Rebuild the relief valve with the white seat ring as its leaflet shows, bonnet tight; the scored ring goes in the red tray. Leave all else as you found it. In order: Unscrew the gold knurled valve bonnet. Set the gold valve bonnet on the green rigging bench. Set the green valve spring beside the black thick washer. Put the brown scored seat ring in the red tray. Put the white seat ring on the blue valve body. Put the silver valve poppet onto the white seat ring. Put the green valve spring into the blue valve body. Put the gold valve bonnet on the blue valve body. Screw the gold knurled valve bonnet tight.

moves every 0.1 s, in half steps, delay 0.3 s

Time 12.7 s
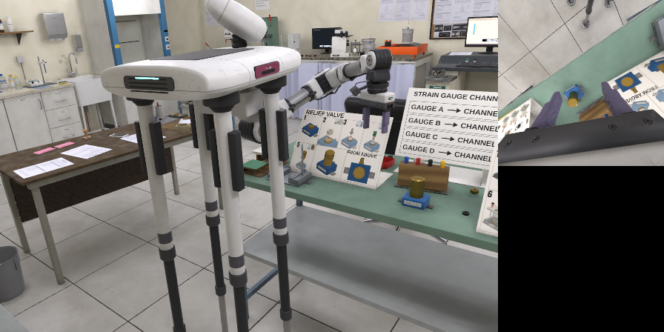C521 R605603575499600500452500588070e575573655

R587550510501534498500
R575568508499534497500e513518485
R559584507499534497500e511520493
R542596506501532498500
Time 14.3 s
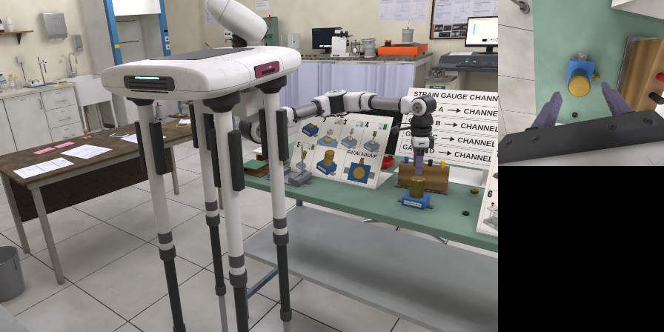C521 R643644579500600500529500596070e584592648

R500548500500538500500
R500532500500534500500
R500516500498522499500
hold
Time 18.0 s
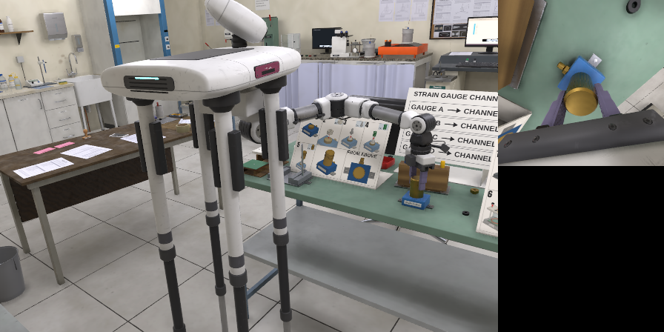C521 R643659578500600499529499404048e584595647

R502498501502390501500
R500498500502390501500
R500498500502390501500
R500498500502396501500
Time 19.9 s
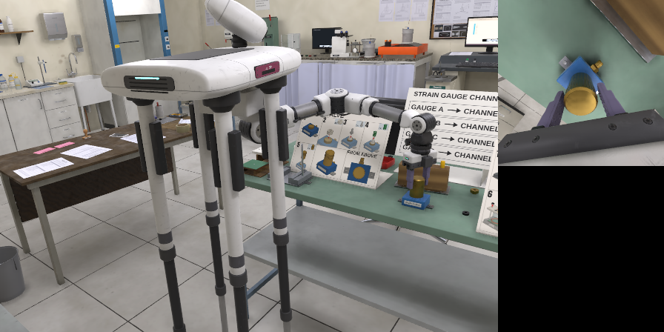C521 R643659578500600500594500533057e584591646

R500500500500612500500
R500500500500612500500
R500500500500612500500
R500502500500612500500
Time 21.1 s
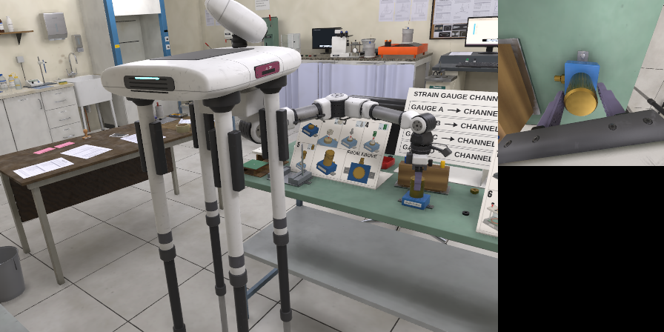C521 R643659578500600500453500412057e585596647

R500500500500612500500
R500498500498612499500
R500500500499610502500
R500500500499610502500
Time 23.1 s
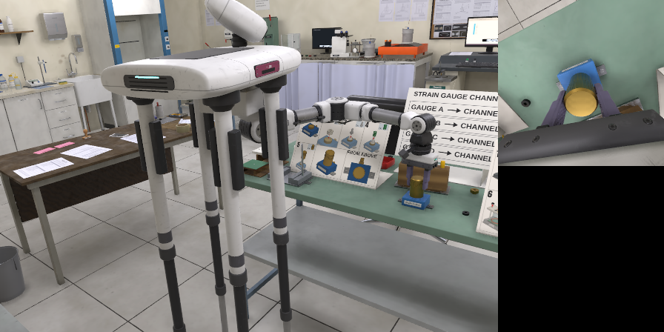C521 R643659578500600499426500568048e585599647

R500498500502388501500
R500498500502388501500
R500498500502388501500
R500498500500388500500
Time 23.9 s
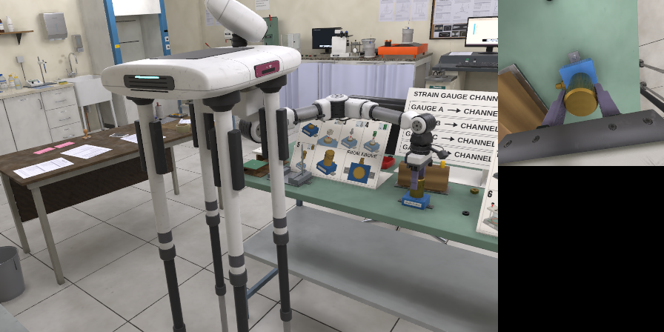C521 R643659578500600500440500420048e585596647

R500498500503388499500
R500498500503390499500
R500498500503390499500
R500498500502388501500e502496494
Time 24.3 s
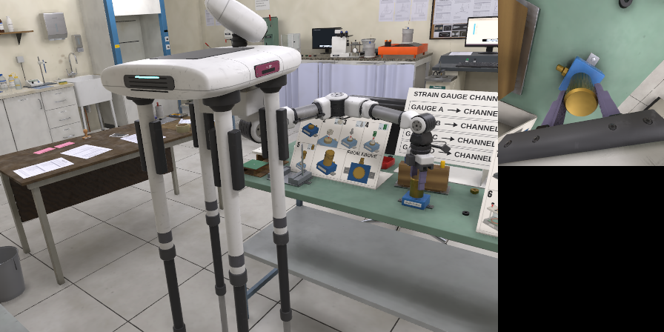C521 R643659578500600499519499402048e584595647

R500498500502388501500
R500498500502388501500
R500498500502388501500
R500498500502396501500
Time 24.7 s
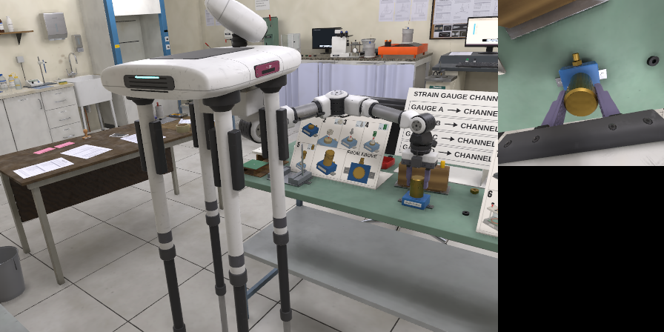C521 R643659578500600499586499448048e584593647

R500498500500434500500
R500498500500476500500
hold
hold
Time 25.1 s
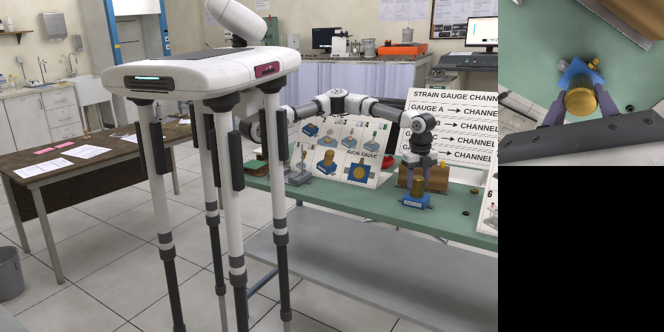C521 R643659578500600500596500527048e584591646

hold
hold
R501496498
hold
hold
R500496500500500500510
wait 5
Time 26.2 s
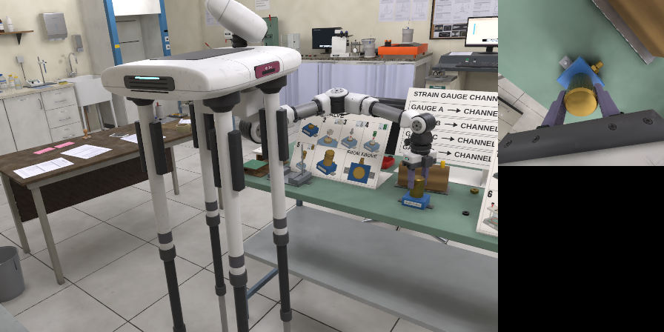C521 R643659578500600500593500537047e584591646

R500502500500524500500
R500502500500568500500
R498502499499600502500
R500502500499610502500
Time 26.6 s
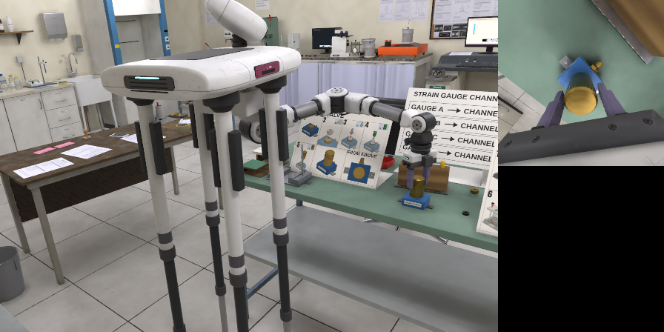C521 R643658578500600500594500535057e584590646

R500500500500612500500
R500498500500612500500
R500500500500612500500
R500502500500612500500
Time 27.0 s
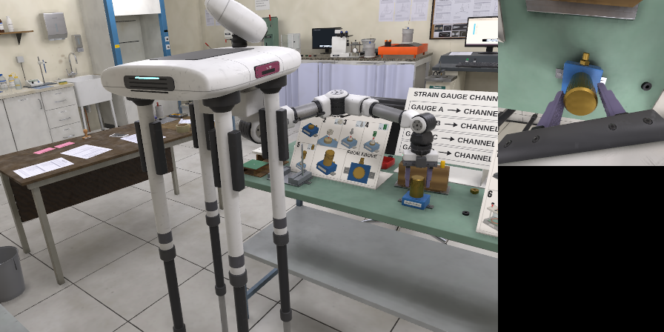C521 R643659578500600500593500464057e584592646

R500502500500612500500
R500500500500612500500
R500498500499612502500
R500500500499612502500
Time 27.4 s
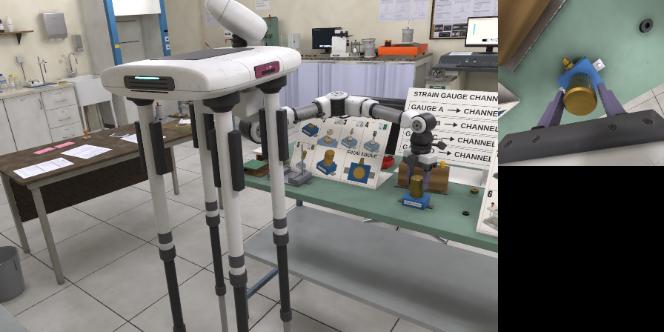C521 R643659578500600500545500411057e585594646

R500500500500612500500
R500500500500612500500
R500500500499610502500e499512502
R500502500499610502500
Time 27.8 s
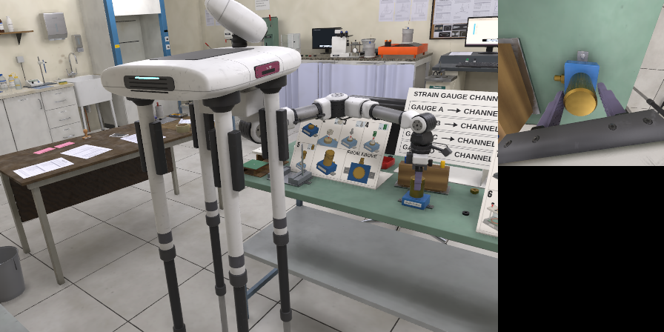C521 R643658578500600500464500407057e585595646

R500500500499612502500
R500498500500612500500
R500500500500612500500
R500502500499612502500
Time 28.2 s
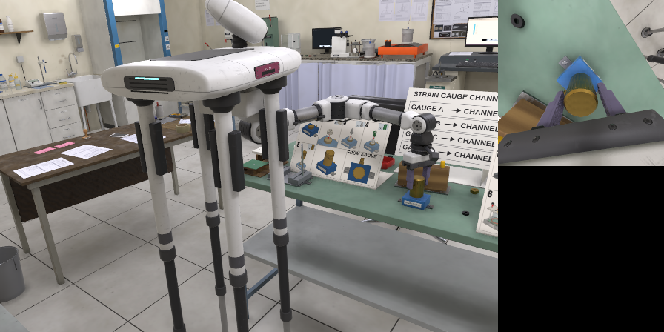C521 R643659578500600500403500474057e585597647

R500502500499612502500
R500500500499612502500
R500500500500586500500
R500500500500542500500
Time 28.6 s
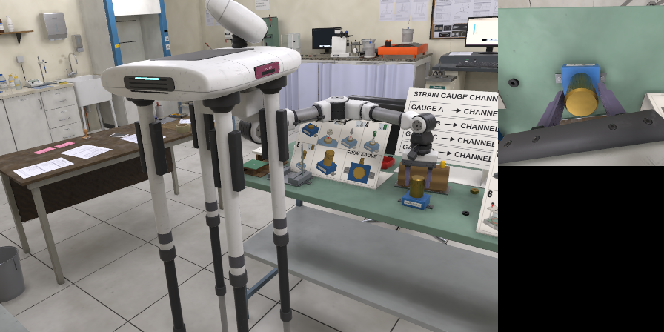C521 R643659578500600500416500555057e585598647

hold
hold
R500500500500500500482
hold
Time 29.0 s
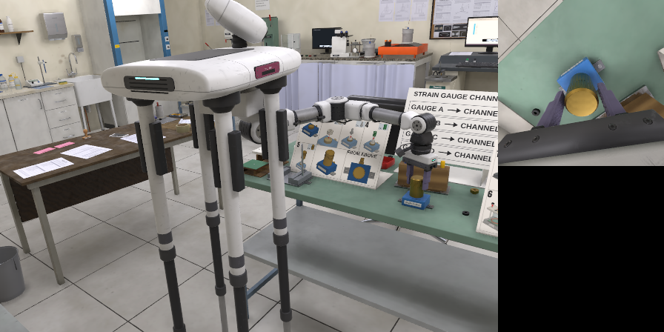C521 R643659578500600500453500588057e585599647

hold
hold
hold
hold
R500500500500474500500
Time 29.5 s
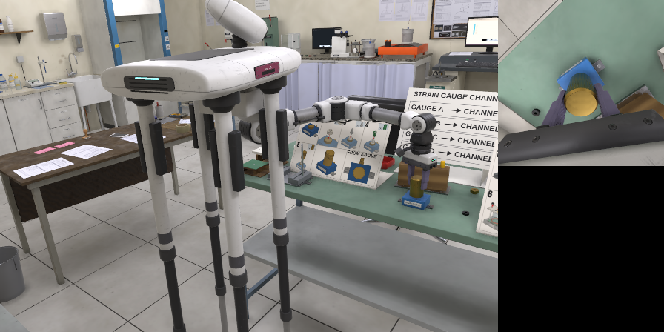C521 R643659578500600500453500588047e585599647

R500500500500430500490
R500500500500400500500
R500500500502390501500
R500500500502388501500e501502498
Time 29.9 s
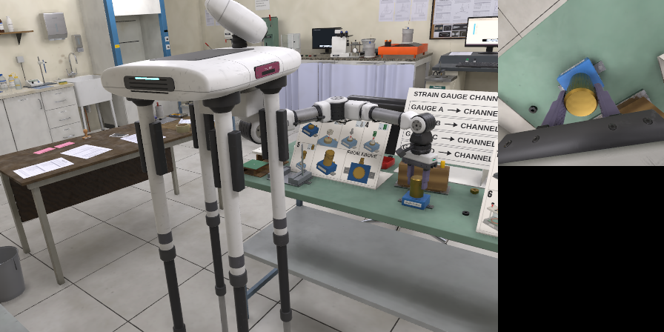C521 R643659578500600500447500585047e585599647

R500500500502388501500
R500500500500388500500
R500500500500388500500
R500500500500388500500
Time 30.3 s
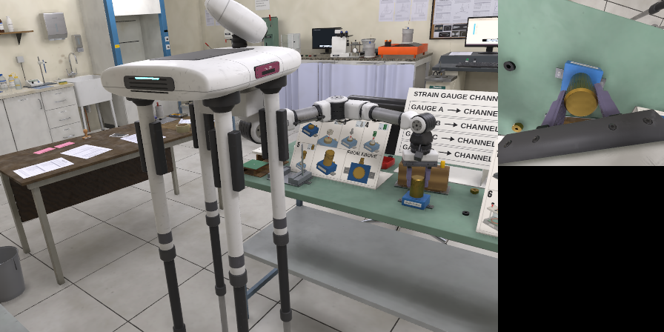C521 R643659578500600500401500512047e585598647

R500500500500388500500
R500500500503388499500
R500500500503388499500
R500500500503388499500
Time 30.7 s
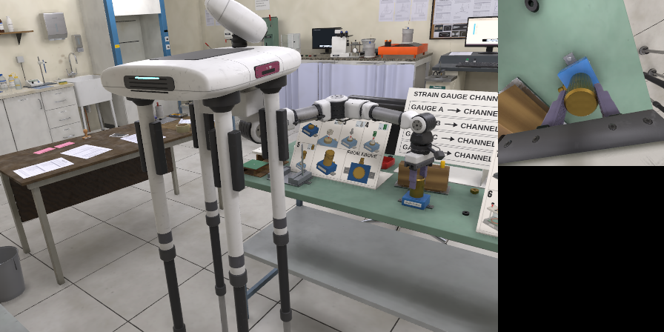C521 R643658578500600500418500442047e585597647

R498500499503388499500
R498500499503388499500
R498500499502388501500
R498498499502388501500
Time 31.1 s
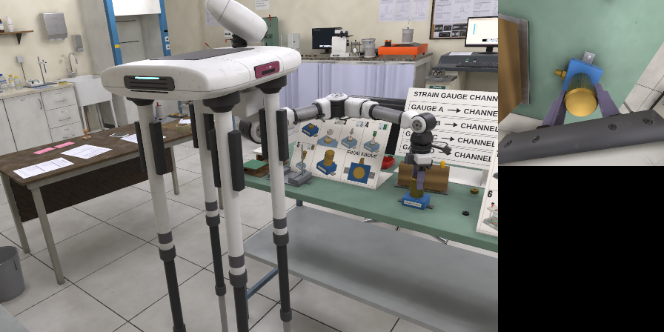C521 R643658578500600499499499400047e585596647

R499498497502390501500
R499498497502390501500
R499498497502388501500
R501498498502388501500e502496494
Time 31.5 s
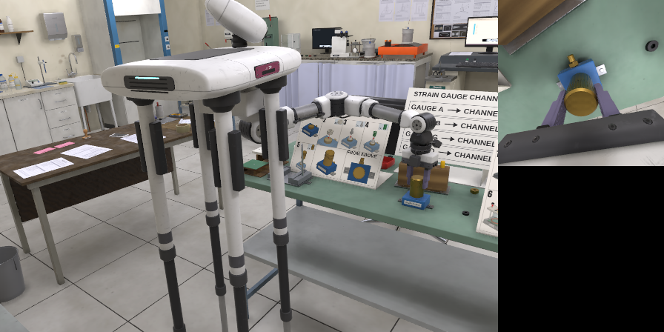C521 R643658578500600499566499425047e584594647

R501498498502388501500
R501498498502414501500
R501498498500458500500
R501498498500488500500
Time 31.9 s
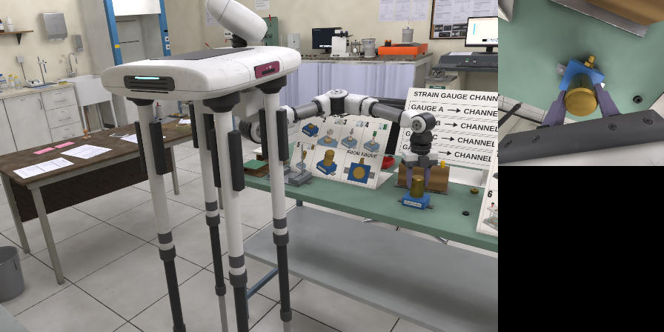C521 R643658578500600500600500509047e584592646

hold
hold
R501498498500502500510
hold
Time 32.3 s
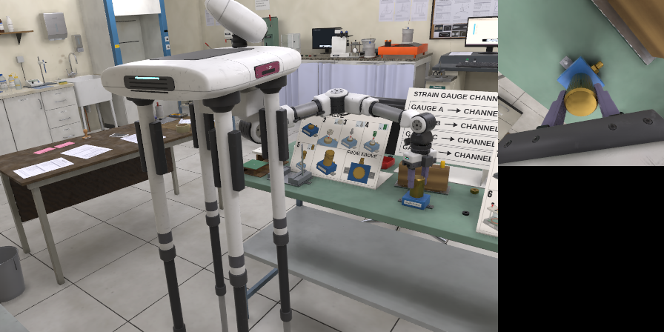C521 R643658578500600500593500537047e584591646

hold
hold
R500502500500524500500
R500502500500568500500
R500500500500600500500
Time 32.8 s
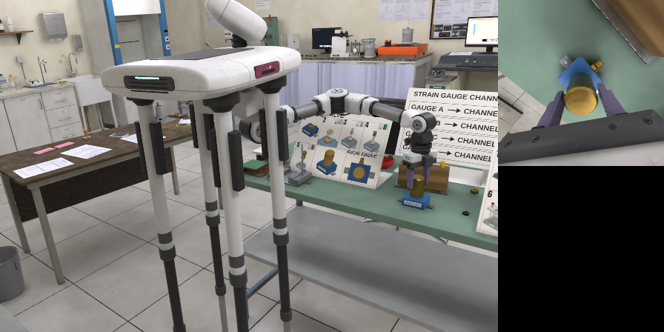C521 R643658578500600500593500537057e584591646

R500498500500612500500
R499500502500612500500
R500500500499612502500
R500500500499612502500
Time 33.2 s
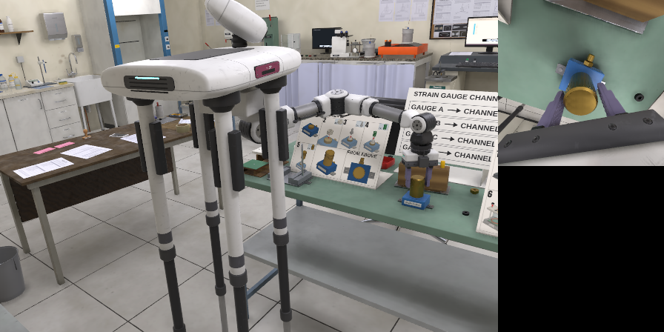C521 R643658578500600500599500484057e584592646

R500500500500612500500
R500500500500612500500
R500500500500612500500
R500500500500610500500
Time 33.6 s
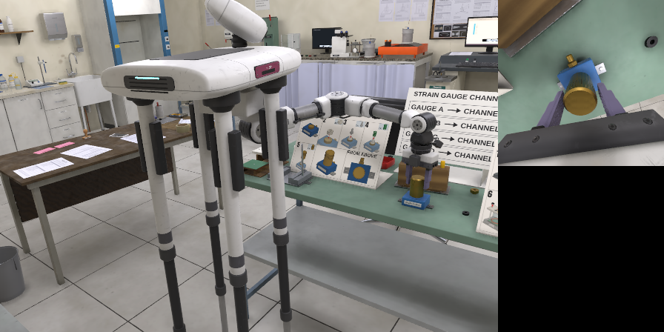C521 R643658578500600500554500416057e585594646

R500500500499610502500
R500500500499612502500
R500500500499612502500
R500500500500612500500
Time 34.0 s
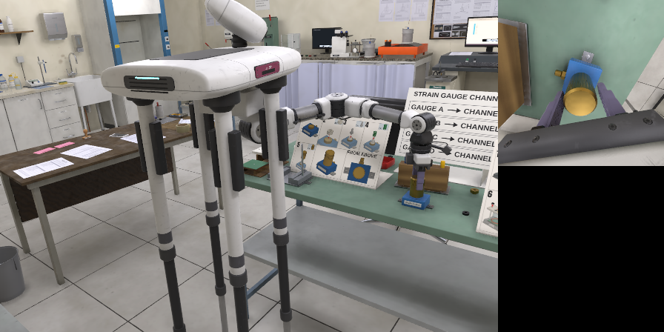C521 R643658578500600500474500403057e585595647

R500500500500612500500
R500500500499612502500
R500500500499612502500
R500500500499612502500
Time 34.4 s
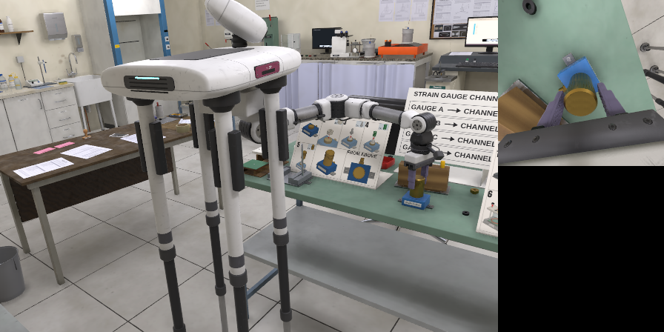C521 R643658578500600500411500455057e585596647

R500500500500610500500e499514504
R500500500498586499500
R500500500500542500500
hold
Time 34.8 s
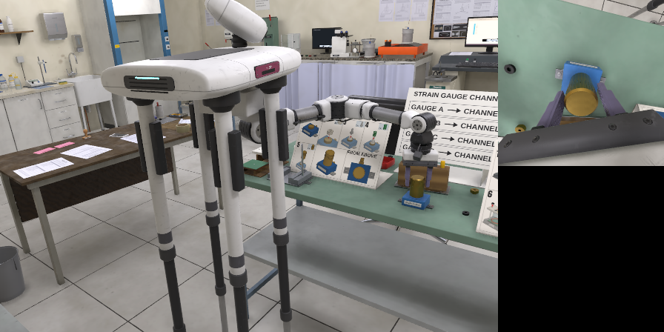C521 R643658578500600500407500536057e585597647

R500500500
R500500500499500502482
hold
R500500500500500500500
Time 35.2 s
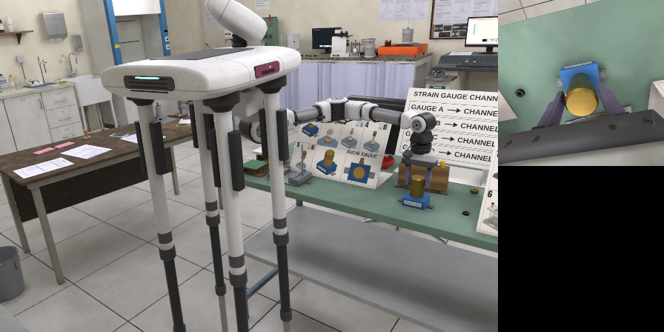C521 R643658578500600500421500561057e585599647

hold
hold
hold
R500500500500474500500
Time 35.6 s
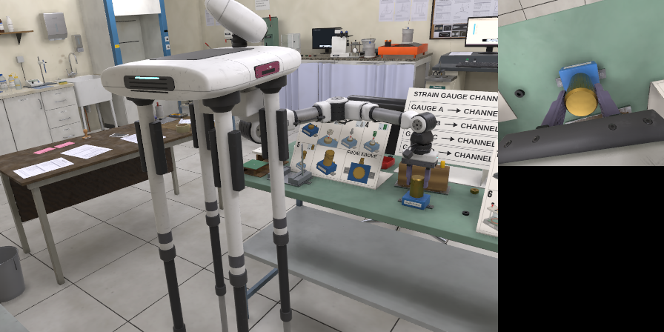C521 R643658578500600500421500561048e585599647

R500500500500430500500
R500500500500400500500
R500500500500390500500
R500500500502388501500
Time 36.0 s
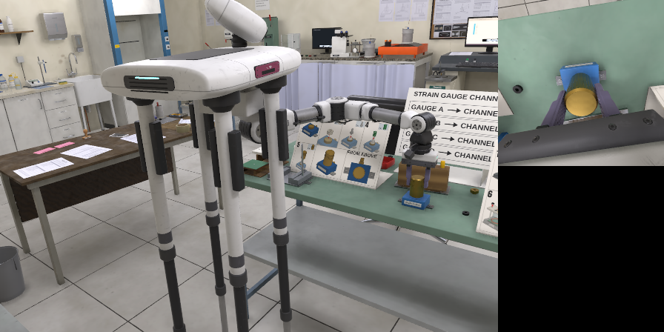C521 R643658578500600500413500549048e585599647

R500500500502388501500
R500500500500390500500
R500500500501390498500
R498500499501388498500
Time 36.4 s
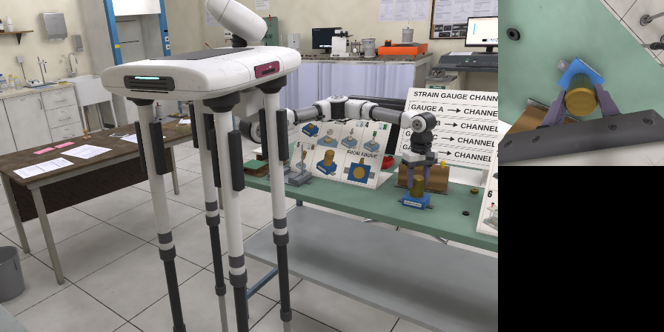C521 R643658578500600500405500470048e585598647

R498500499501388498500
R498500499500388500500
R498500499503388499500
R498500499503388499500
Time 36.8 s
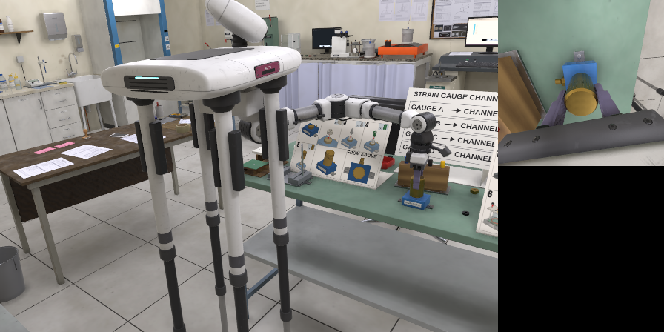C521 R644658578500600500458500409048e585596647

R498498499502390501500
R498496499502390501500
R499494497502388501500
R499494497502388501500
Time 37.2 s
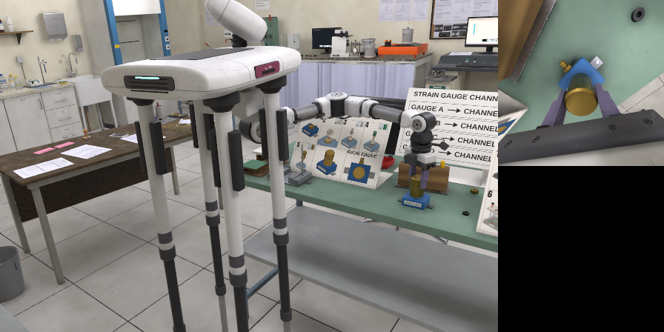C521 R644658578500600499539499408048e584594647

R499492497502390501500
R499490497502390501500e503492492
R499490497502388501500
R499490497502412501500
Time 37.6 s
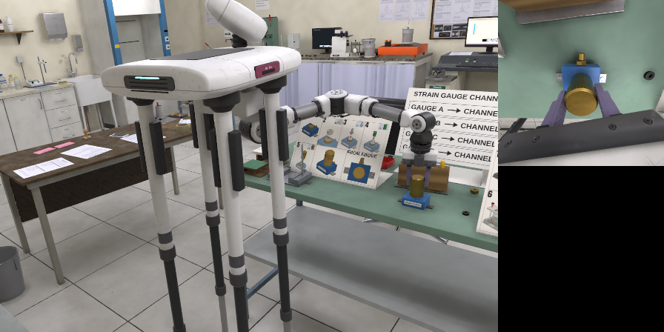C521 R643658578500600499594500467048e584592647

R501492498500458500500
hold
hold
R500498500500500500500
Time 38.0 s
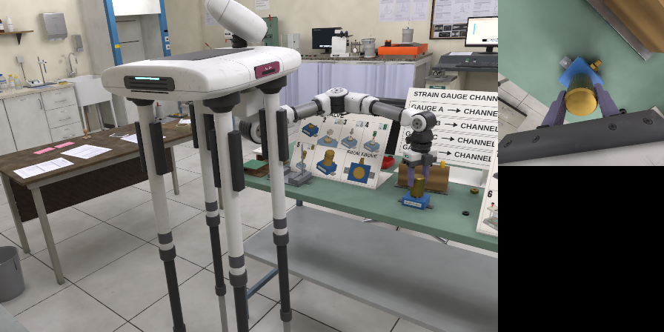C521 R643657578500600500594500535048e584590646

R500490500
R500474500
R500452500
R500430500
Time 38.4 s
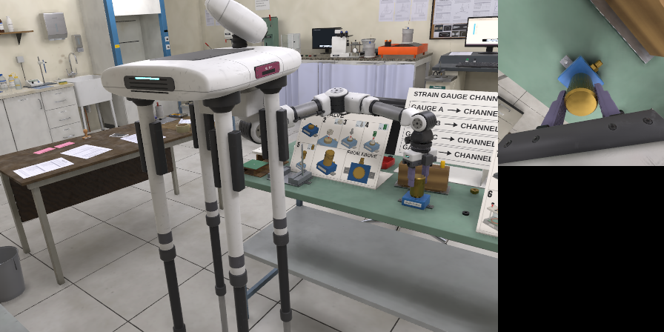C521 R643657578500600500593500536048e584590646

R499428496500502500500
R503440491
R508458469
R518472441
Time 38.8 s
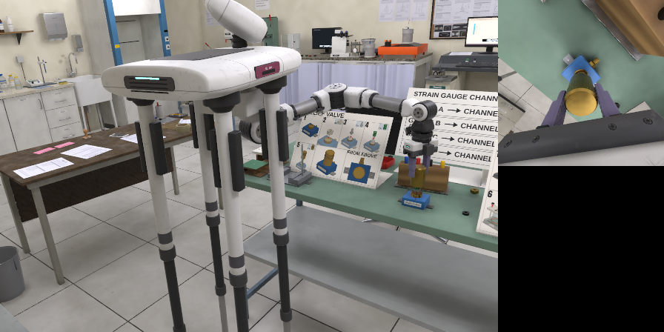C521 R643646578500600500593500536048e583586646

R522488421500502500500
R524502415
R522526423
R519552437
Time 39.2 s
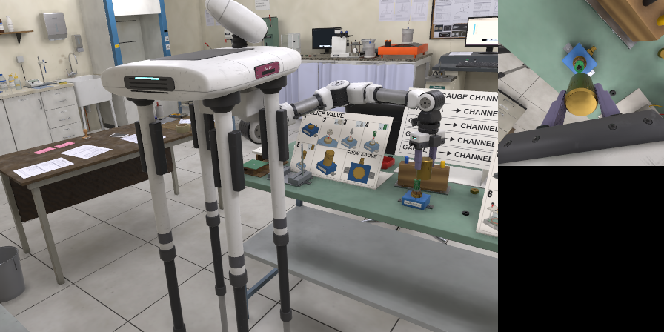C521 R646638569500600500594500535048e585582638

R513574454501502498500
R508590471
R505588485
R502576494
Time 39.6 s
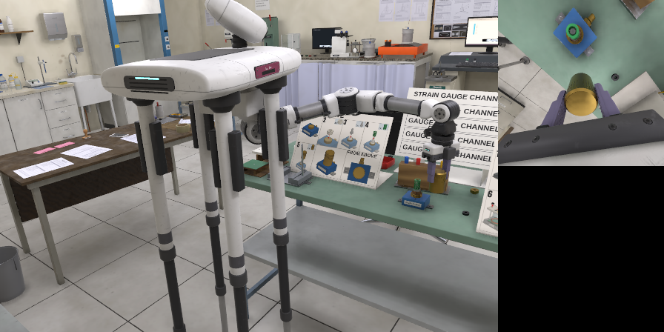C521 R650646553500600500594500535048e590586622

R501556498
R500536500500502500500
R500520500500502500514
hold
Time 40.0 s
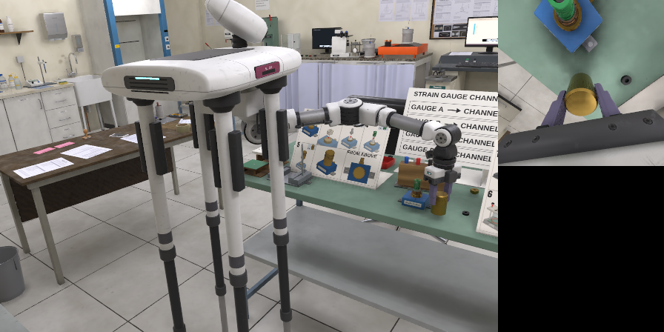C521 R651664550500600500594500534048e591595617

hold
hold
hold
hold
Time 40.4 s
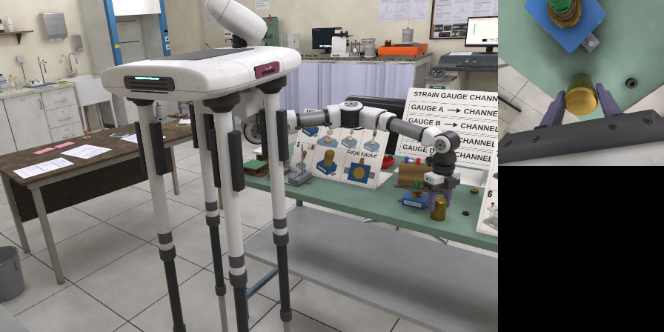C521 R651667550500600500594500533059e592598617

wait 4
R500502500
hold
hold
hold
R500470500
R499438502500500500477
R497418509
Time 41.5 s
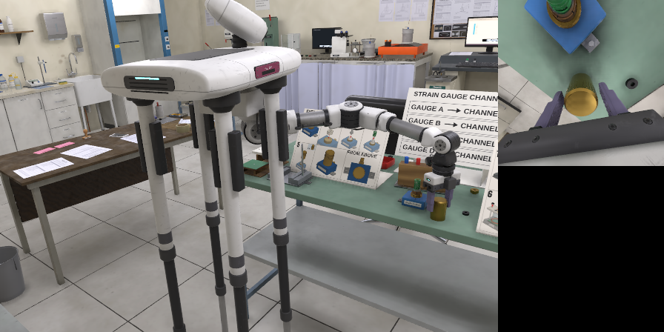C521 R651668550500600500594500533062e592598617

R493416521
R487432544500502500500
R479454569
R475478588
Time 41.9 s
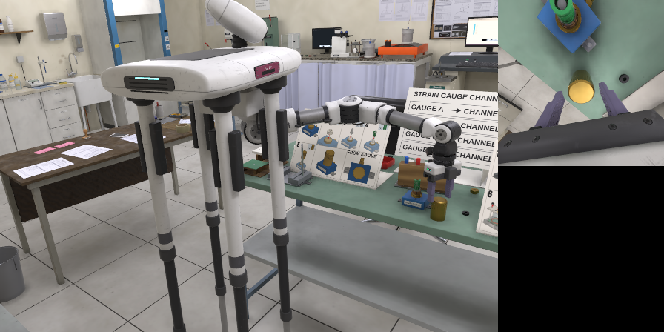C521 R651657551500600500594500533062e591593618

R473496594
R477512581499502502500
R483518558
R490514530
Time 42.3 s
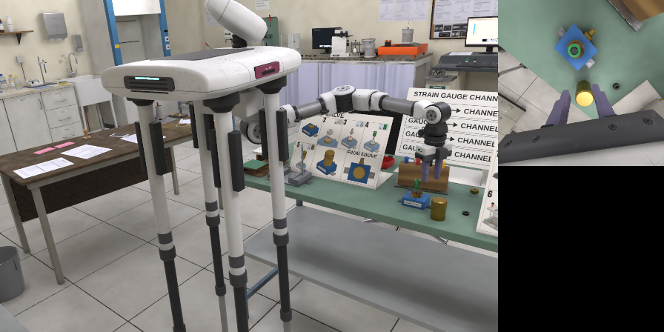C521 R647646565501600500595499532039e587585633

hold
hold
hold
R501526503e503520503
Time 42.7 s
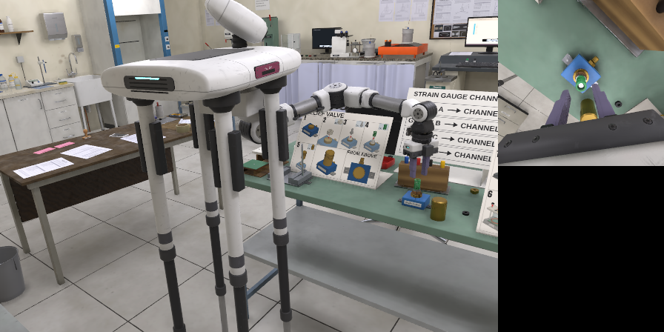C521 R643649578500600500595500531039e583585646

R501548503
R501548503
R500532500
R498514499
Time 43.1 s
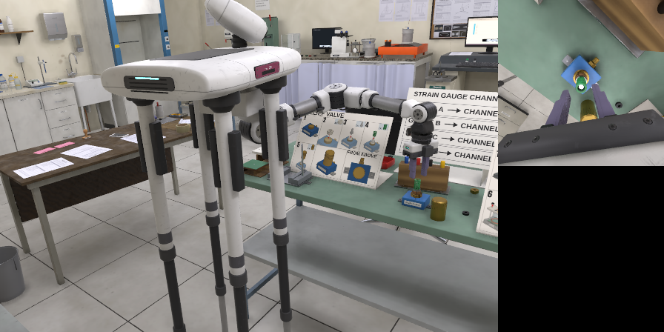C521 R643651578500600500595500531039e584587646

hold
R500500500
R500500500500500500479
hold
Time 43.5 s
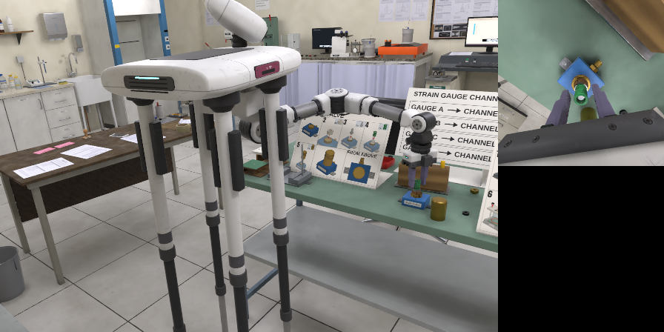C521 R643658578500600500595500531039e584591646

hold
hold
hold
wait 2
R500500500500500500496
